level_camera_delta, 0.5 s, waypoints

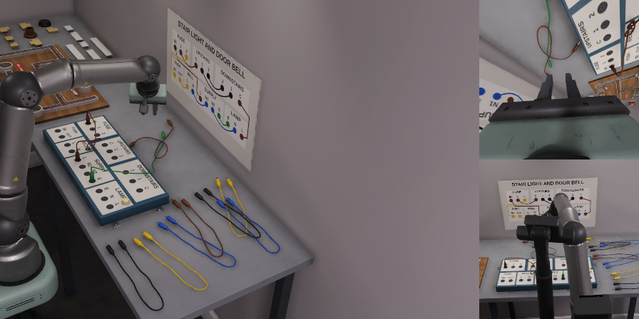R -204 991 1577, -4 90 43, -100 0 -8, 25. Base. Camera 1168, 5 59 80, 100 -9 0

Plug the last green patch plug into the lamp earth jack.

R543577550546493505500 B500500500
